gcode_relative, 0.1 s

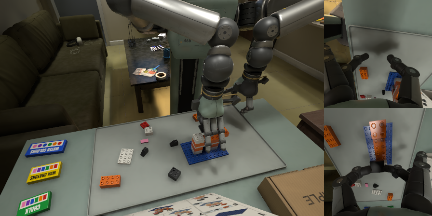R 542 -44 120, 1 -1 -100, 98 19 0, 25, tips 0 -23 129, 23 90 139, 0 19 131, -23 82 144. L 397 139 86, -5 -2 -100, 97 23 -5, 43, tips 0 31 145, 23 -103 129, 0 -30 147, -23 -100 131. Base. Camera 937 -195 560, -76 1 -65, 4 100 -3

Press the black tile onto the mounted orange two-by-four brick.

T1 G91 G1 X1.3 Y9.5 Z-8.8 A-0.1 B0.1 C0.7 S10.0
